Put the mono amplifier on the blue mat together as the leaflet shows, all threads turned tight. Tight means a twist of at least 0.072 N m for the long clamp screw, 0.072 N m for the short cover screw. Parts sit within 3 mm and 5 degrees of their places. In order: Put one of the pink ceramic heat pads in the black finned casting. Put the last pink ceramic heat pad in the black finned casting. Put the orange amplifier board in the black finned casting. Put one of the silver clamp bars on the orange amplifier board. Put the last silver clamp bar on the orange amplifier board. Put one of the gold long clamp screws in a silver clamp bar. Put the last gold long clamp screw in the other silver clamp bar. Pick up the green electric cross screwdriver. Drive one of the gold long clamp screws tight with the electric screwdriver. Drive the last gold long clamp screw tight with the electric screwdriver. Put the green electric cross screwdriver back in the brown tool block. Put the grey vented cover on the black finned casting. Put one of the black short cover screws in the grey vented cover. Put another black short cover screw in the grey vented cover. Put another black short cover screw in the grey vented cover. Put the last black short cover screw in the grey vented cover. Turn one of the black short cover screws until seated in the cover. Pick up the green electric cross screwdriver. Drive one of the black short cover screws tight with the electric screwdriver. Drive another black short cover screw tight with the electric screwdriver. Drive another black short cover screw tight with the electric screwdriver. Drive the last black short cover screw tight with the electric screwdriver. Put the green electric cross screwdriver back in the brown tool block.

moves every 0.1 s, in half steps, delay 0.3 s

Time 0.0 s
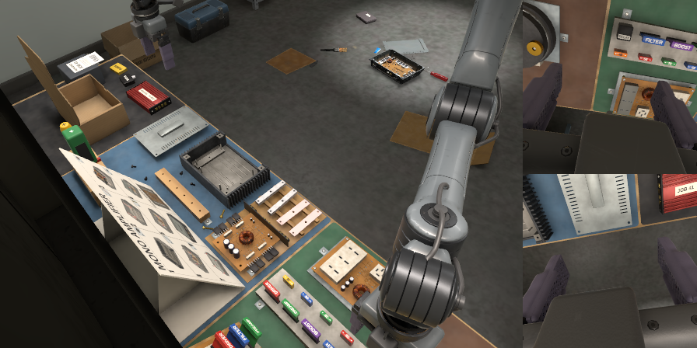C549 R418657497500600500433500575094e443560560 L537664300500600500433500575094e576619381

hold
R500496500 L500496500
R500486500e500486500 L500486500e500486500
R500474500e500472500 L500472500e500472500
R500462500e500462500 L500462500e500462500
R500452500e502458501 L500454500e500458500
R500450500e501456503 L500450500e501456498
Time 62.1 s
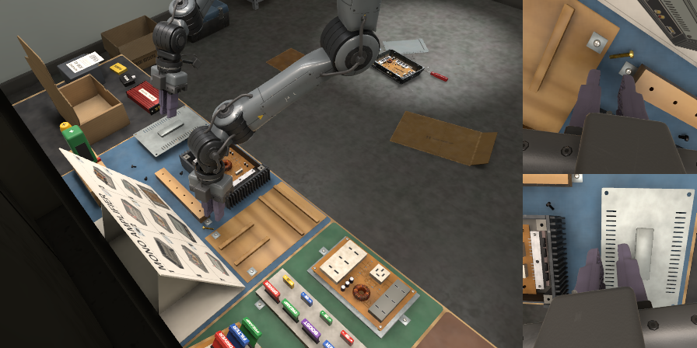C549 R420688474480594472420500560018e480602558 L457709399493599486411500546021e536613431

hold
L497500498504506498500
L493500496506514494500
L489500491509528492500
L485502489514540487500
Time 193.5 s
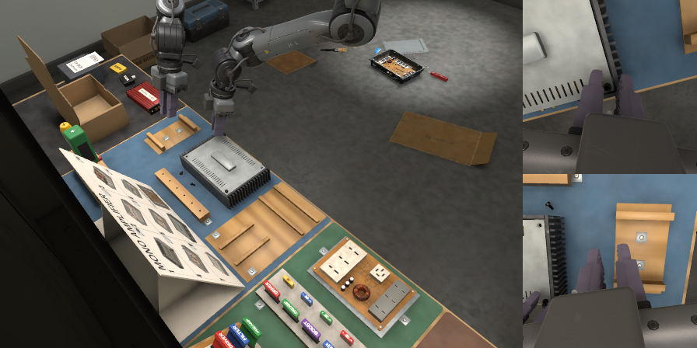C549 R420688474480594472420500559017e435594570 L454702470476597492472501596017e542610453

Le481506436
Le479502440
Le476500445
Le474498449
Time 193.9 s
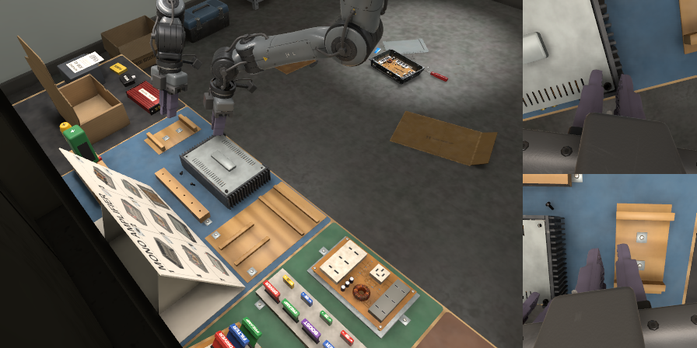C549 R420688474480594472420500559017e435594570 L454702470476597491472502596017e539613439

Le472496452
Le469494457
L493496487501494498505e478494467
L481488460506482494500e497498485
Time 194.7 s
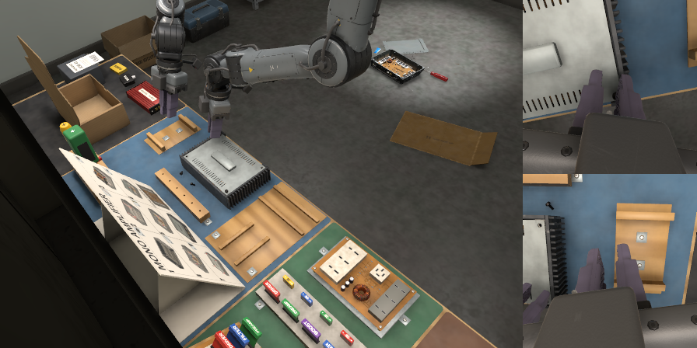C549 R420688474480594472420500559017e435594570 L451700463480598491463500593017e530612419

L456496406512454486500
L457498409511454485500
L464516422507462488500
L476546452504478493500e442486493
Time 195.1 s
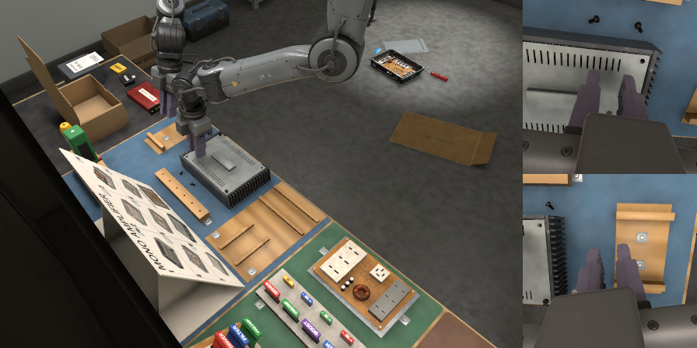C549 R420688474480594472420500559017e435594570 L442699443492600496434498575022e529613425

L491558479501490498500e451486489
L497546494
L498526499
L498510499
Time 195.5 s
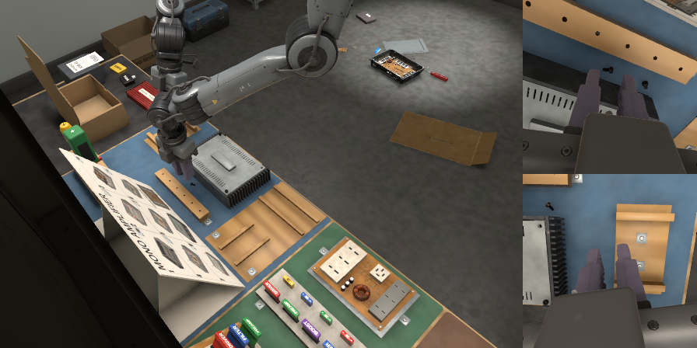C549 R420688474479594472420500560017e435595570 L435706429501600500418500558022e517610427

hold
hold
hold
hold
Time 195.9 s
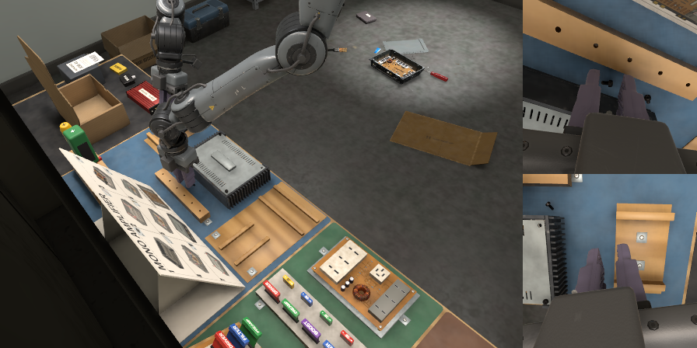C549 R420688474480594472420500559017e435594570 L435710429500600500418500557022e512608426

Le495498484
Le491496472
Le487494470
Le486492472
L502502501e487492479
L505502507e495496493
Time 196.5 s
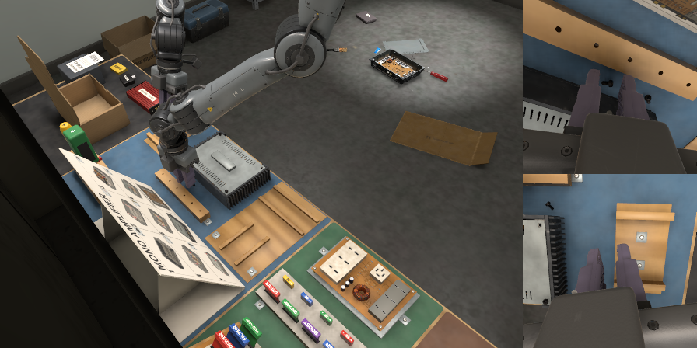C549 R420688474480594472420500559017e435594570 L435710429500600499418500557022e511608423

L507504511500498500500e502502501
L508506514
L506506510502498501500
L502506504
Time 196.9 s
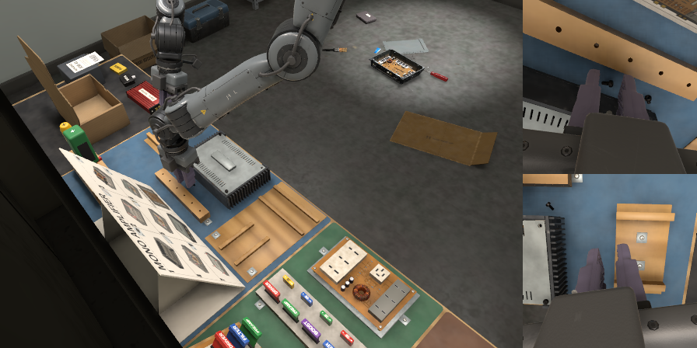C549 R420688474480594472420500559017e435594570 L435711429500600499418500557022e509606419

L500512500
L498518499
L499524502
L499526502
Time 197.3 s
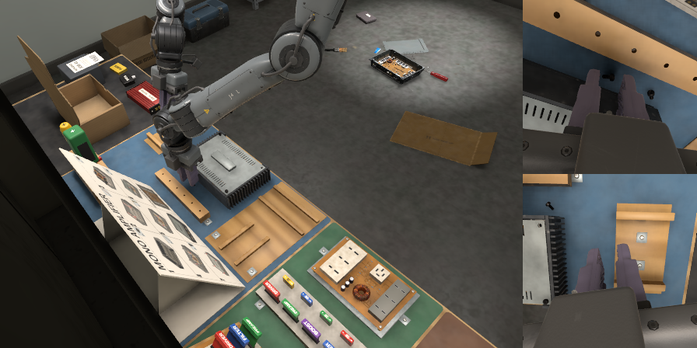C549 R420688474480594472420500559017e435594570 L437712432500600500417500556022e510607420

L500522500
hold
L501502498
L503502499500500500495
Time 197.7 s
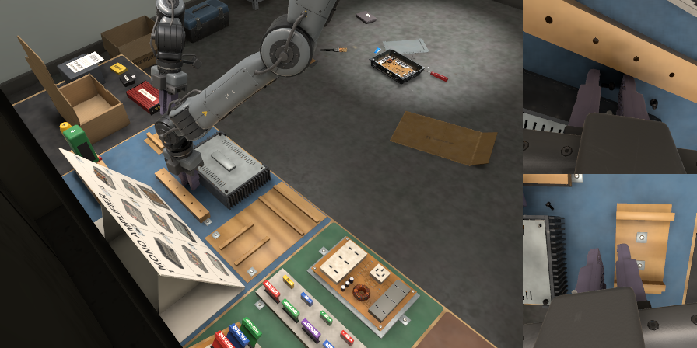C549 R420688474480594472420500560017e435594570 L437717432500600500417500556022e505605422

hold
hold
hold
hold
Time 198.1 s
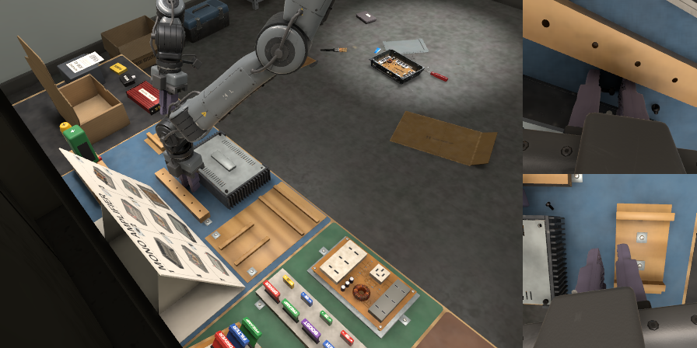C549 R420688474480594472420500559017e435594570 L436718431500600500417500556022e504605422

L499500502500500500495
hold
L497500501500500500495
hold
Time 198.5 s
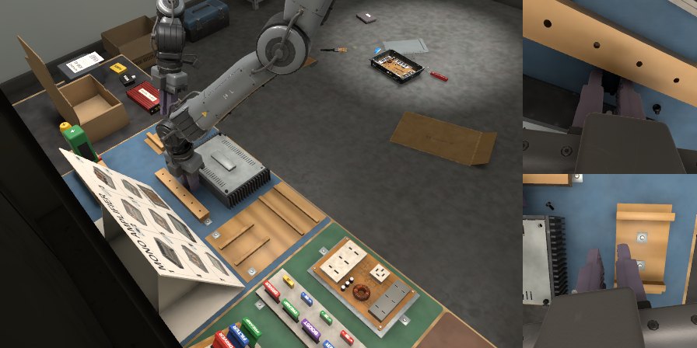C549 R420688474480594472420500559017e435594570 L437718431500600500417500556015e504605422

hold
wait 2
L500486500
L502468501
L505440498
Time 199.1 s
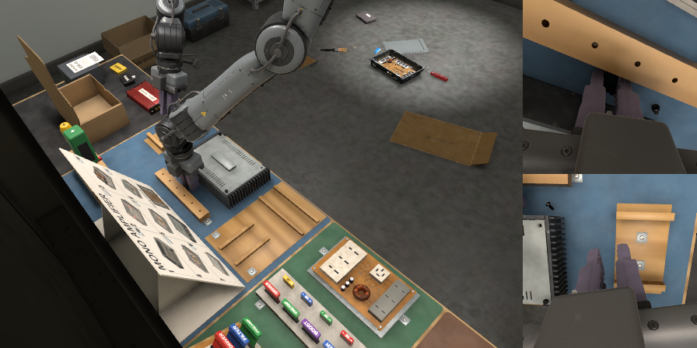C549 R420688474480594472420500559017e435594570 L436718431500600500417500556014e504605422

L510420494500504500500
L532434479500522500500
L558462466500544500500
L576484458501558498500e565504450
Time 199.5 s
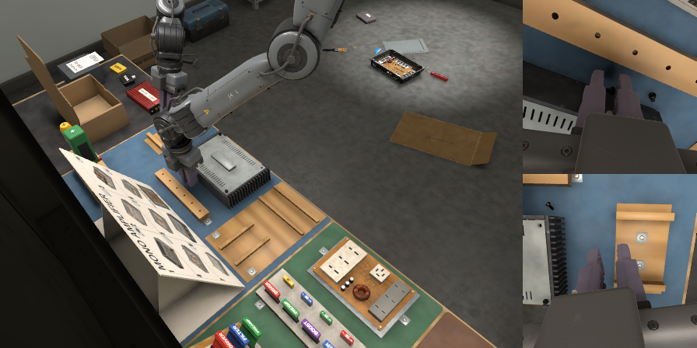C549 R420688474480594472420500559017e435594570 L437711432500600500417500556014e511608420

L583494455501564498500
L582498452500564500500
L586502454501564498500
L586500454499564497500
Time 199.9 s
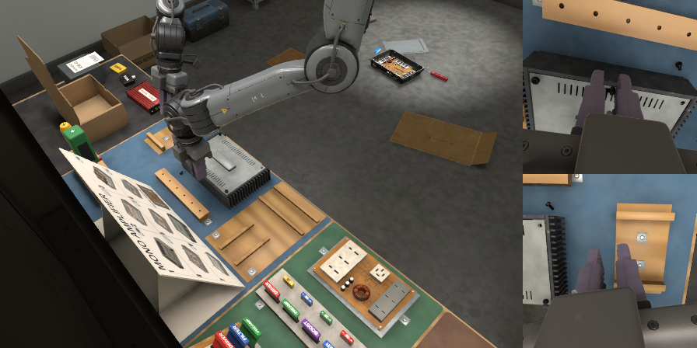C549 R420688474480594472420500559017e435594570 L448701426500600500436500577014e527610412

L580500456500562500500
L567508462500554500500
L552516472501546498500
L532524484501528498500
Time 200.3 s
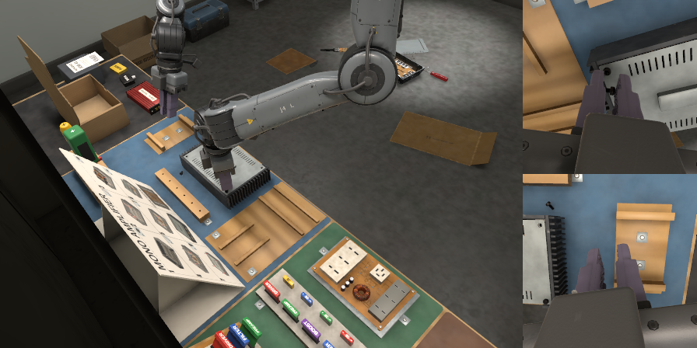C549 R420688474480594472420500559017e435594570 L467700415500600500481500598014e541607398

L520532488500510500500
L510536494
L504536497
L500538500
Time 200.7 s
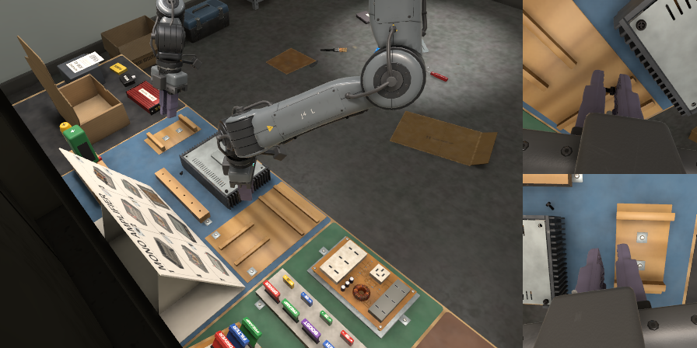C549 R420688474480594472420500559017e435594570 L479704409501600500515500599014e548603389

L500538500
L500534500
L500526500
L500514500
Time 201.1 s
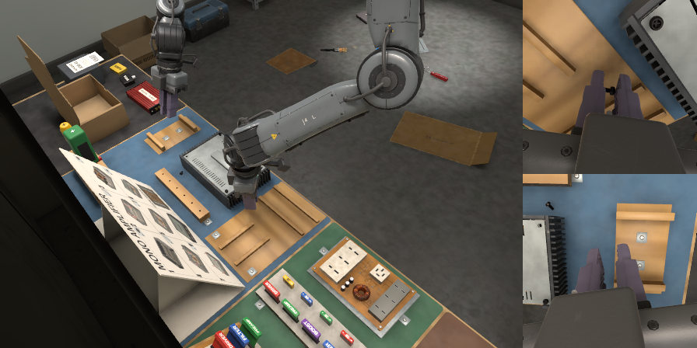C549 R420688474480594472420500559017e435594570 L480712408500600500515500599014e546603390

hold
hold
L500500500
hold
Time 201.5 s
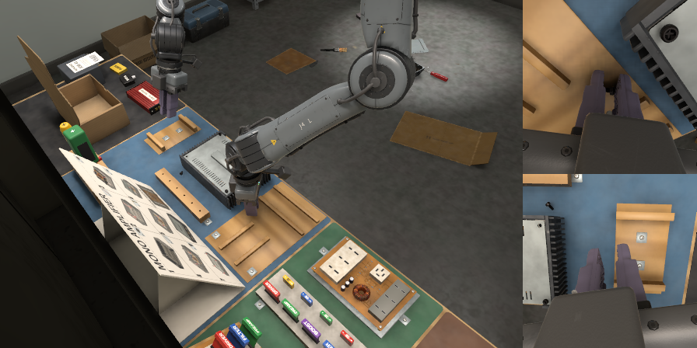C549 R420688474480594472420500559017e435594570 L480718408500600500515500599014e543604392

L500500500500500500510
L500500500500500500508
Le497498494
hold
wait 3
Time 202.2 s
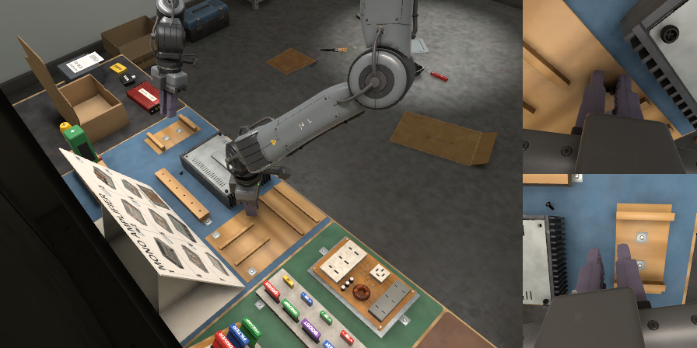C549 R420688474480594472420500559017e435594570 L480718408500600500515500599014e543604391

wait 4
L500494500500494500495
L500490500500484500500
L502490497500466500500
L502492497500450500500
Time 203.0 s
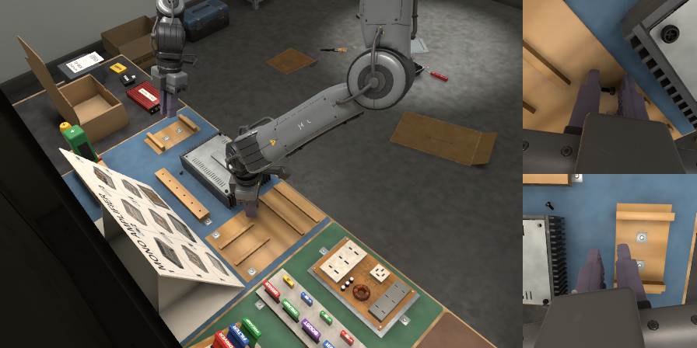C549 R420688474480594472420500559017e435595570 L480717408500600500515500599022e543604391

L504492497500440500500
L502492497500436500500
L503492495500436500500
L502492497500436500500
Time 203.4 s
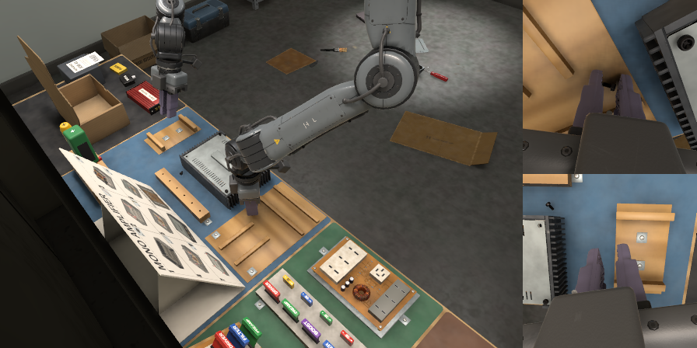C549 R420688474480594472420500559017e435595570 L480715407500600500491500600017e547605393

L502492497500436500500
L502492497500436500500e518506529
L503492495500436500500
L501492494498436499500
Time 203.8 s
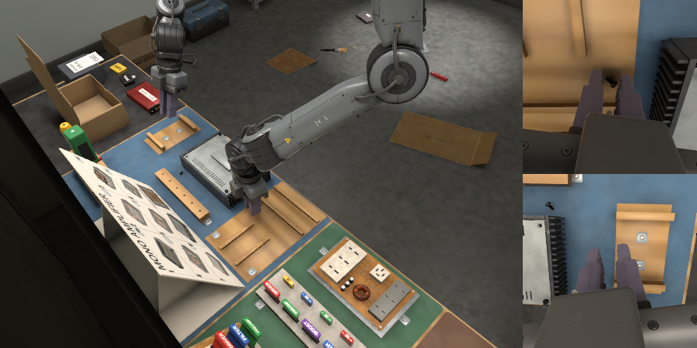C549 R420688474480594472420500559017e435595570 L481714407500600500444500583017e552608400

L502494497498436499500
L502492497499438502500
L503492495499440502500
L502492497500444500500
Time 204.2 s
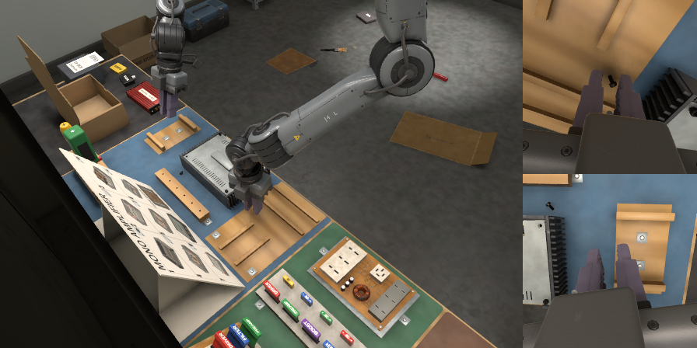C549 R420688474480594472420500559017e435594570 L481712405500600500411500546017e556609408

L501496498500458500500
L501498498500474500500
L499498497498488499500
L498498499498496499500
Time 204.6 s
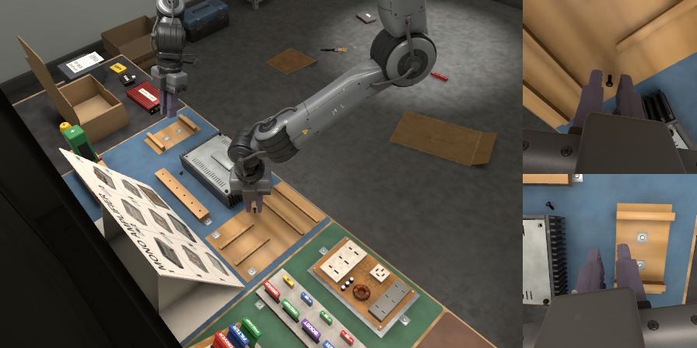C549 R420688474480594472420500559017e435594570 L482710405500600500400500501017e558611417

hold
hold
L500510500500504500500
L498520499500508500500
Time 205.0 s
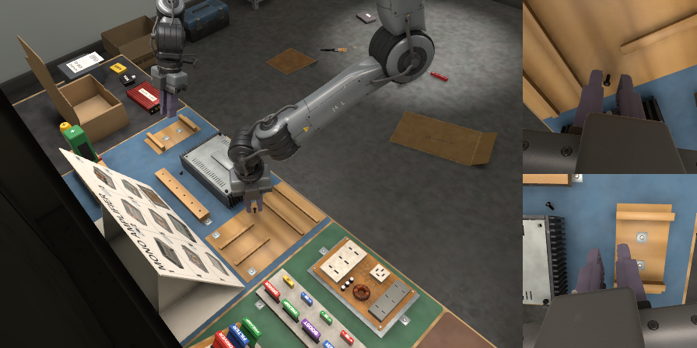C549 R420688474480594472420500559017e435594570 L482710404500600500401500488017e558611420

L498526499500508500500
L498530499500508500500e485500482
L500526500e486500485
L501518498
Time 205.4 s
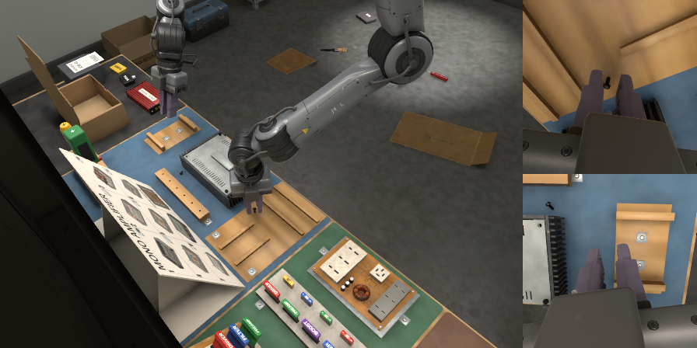C549 R420688474480594472420500559017e435594570 L482712404500600500400500491017e557611419

L500510500
hold
hold
L500500500500500500493
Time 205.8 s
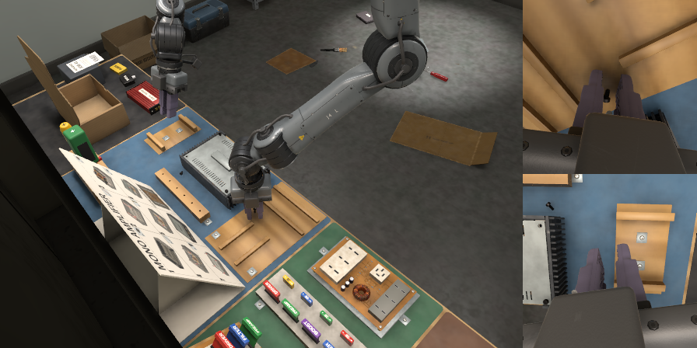C549 R420688474480594472420500559017e435594570 L482717404501600500400501495017e554611416

hold
hold
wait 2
L500500500500500500497
hold
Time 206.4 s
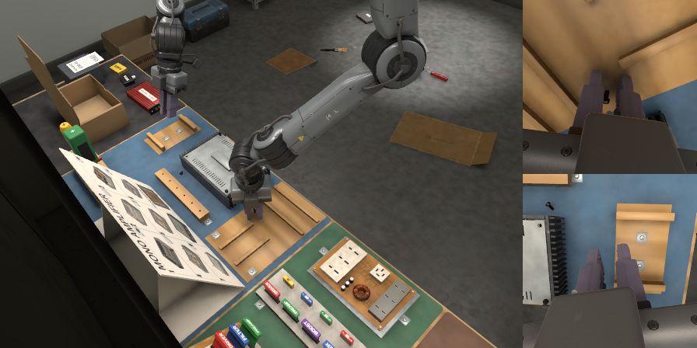C549 R420688474480594472420500559017e435594570 L482718404500600500400500495010e554611416

L500500500500500500497
hold
hold
hold
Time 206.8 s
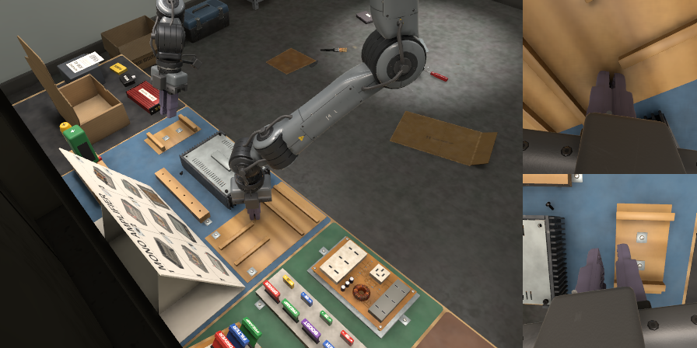C549 R420688474480594472420500559017e435594570 L482718404500600500400500495003e554611416

hold
R504490498497500501500 L499488502
R511482488494498503500 L497472505502502501500
R533488466482492508500 L481454521507510499500
R557498445469488515500 L465440538513520498500
R571500432459486520500 L452428553517526498500
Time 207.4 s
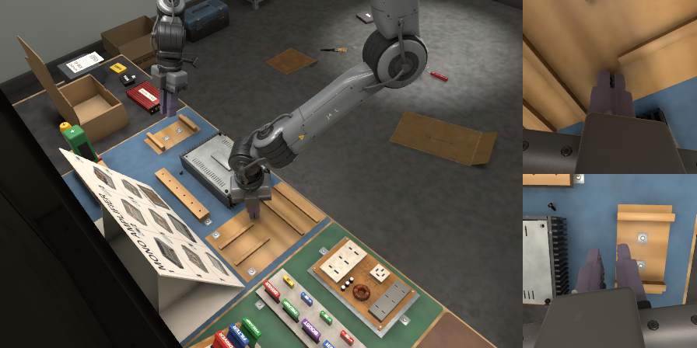C549 R421687474479593471420500559017e435594570 L481716404500600500400500495003e555611416

R580498423454484525500 L449424558520528497500
R584494421453484526500 L449428554518528496500
R584492421451484525500 L456436546515526497500
R584494421452484524500 L467454534513518498500
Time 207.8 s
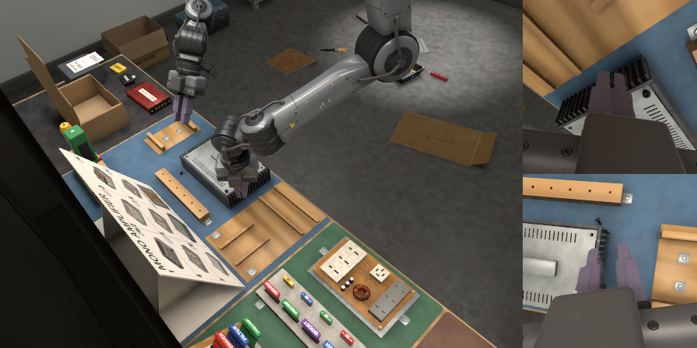C549 R434686461473580447414505551017e439597568 L473702414502599510401500511003e553612423

R584494424452484524500 L481472521508510498500
R582492429456484521500 L491488508
R572492442461486520500
R549494459473490515500 L500500500
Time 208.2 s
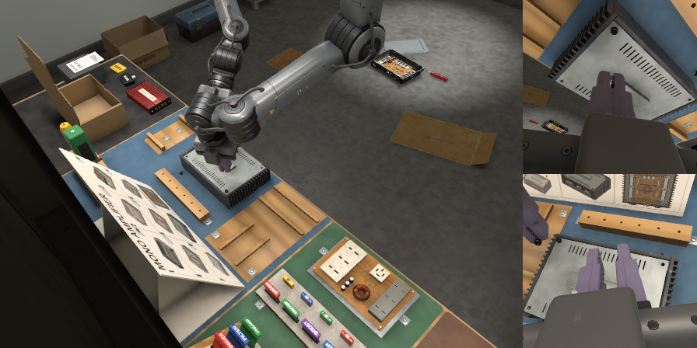C549 R452685444469550419408504538017e453604559 L465689423506598520404500527003e540613437

R531496474484494507500
R511498488492496502500
R504500498497498501500
hold
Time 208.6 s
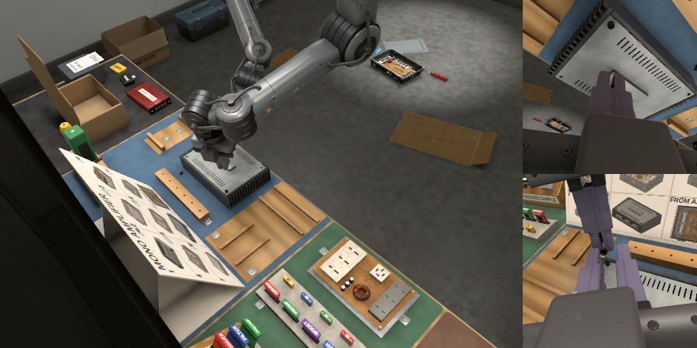C549 R466683432472524407404500529017e464610545 L464688423506598521404500528003e538613439

R500500500
R499500497
R496502491
R495504481
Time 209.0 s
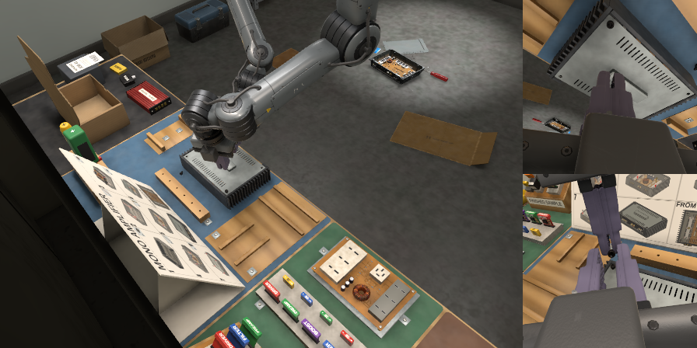C549 R467683432473522406404500528017e465610543 L464688423506598521404500528003e538613439

R493504475
R494504478
R496504491
R499502497
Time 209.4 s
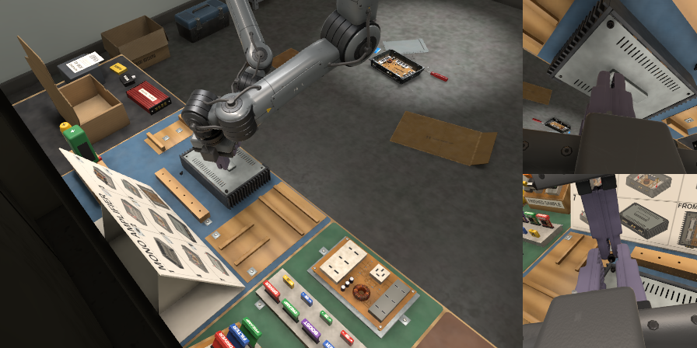C549 R466684429472522406404500528017e465611541 L464688423506598521404500528003e538613439

hold
R500500500500500500493
hold
R500500500500500500493
hold
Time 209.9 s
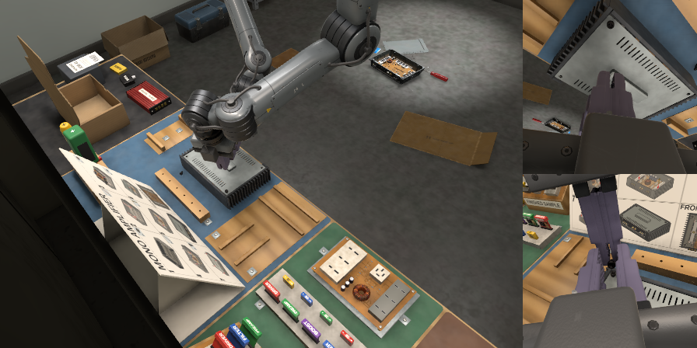C549 R465684427473522406404500528017e465611539 L464688423506598521404500528003e538613439

hold
R500498500500500500496
hold
hold
hold
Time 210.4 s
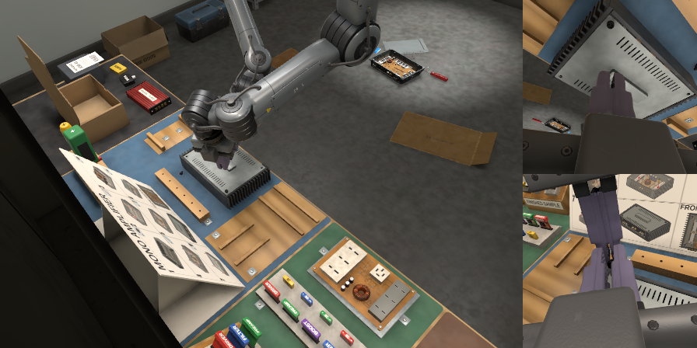C549 R465684427473522406404500528009e465611539 L464688423506598521404500528003e538613439

R500500500500500500497
R500500500500500500497
R500500500500500500497
R500500500500500500497
R500500500500500500497 L500500500500500500514
R500500500500500500497
R500500500500500500497e493502496
R500500500500500500497
R500500500500500500497
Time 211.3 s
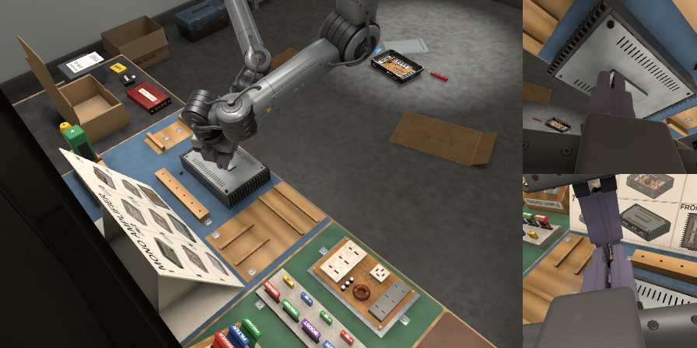C549 R465684427473522406404500528008e465611539 L464688423506598521404500528003e538613439

R502500501500500500497
R500500500500500500497
R500500500500500500497
R500500500500500500497
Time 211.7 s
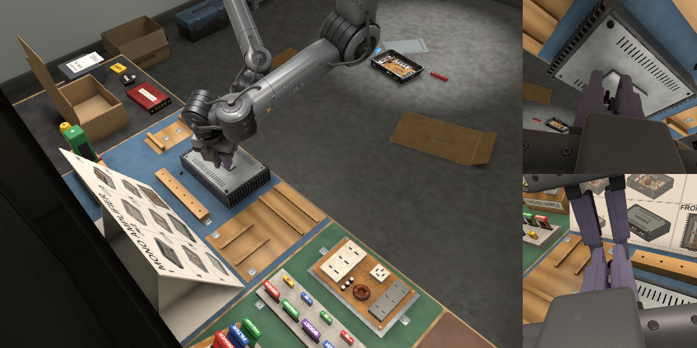C549 R465684426473522406404500528008e464612538 L464688423506598521404500528017e538613439

R500500500500500500497
R500500500500500500497
R502498505500500500497 L498494495
R504496518500500500497 L497482489
R495502529509500496500 L504478477495508504500
R474514534526502491500 L523484460487522511500
R456522530537504487497 L541492447479534516500
